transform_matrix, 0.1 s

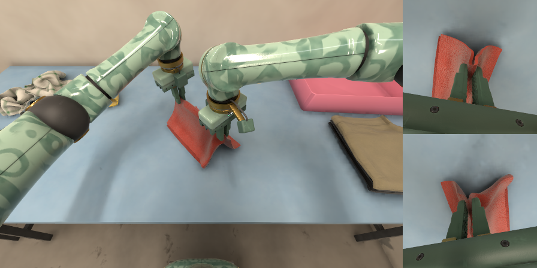R 465 -60 115, 6 -10 -99, -63 77 -11, 9. L 620 71 113, 6 -8 -100, 63 -77 9, 9. Base. Head 0 52. Camera 176 0 485, 62 0 -79, 0 -100 0
right matrix: -0.772 -0.633 0.061 0.465 -0.636 0.766 -0.097 -0.060 0.015 -0.114 -0.993 0.115; gripper: 0.009
left matrix: 0.777 0.627 0.057 0.620 0.630 -0.773 -0.076 0.071 -0.003 0.095 -0.995 0.113; gripper: 0.009
base: 0.000 0.000 0.000
head: -0.002 0.906

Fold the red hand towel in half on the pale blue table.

right matrix: -0.755 -0.648 0.098 0.471 -0.655 0.743 -0.138 -0.062 0.017 -0.168 -0.986 0.138; gripper: 0.005
left matrix: 0.755 0.649 0.094 0.621 0.656 -0.745 -0.117 0.074 -0.005 0.150 -0.989 0.138; gripper: 0.005
head: -0.004 0.905
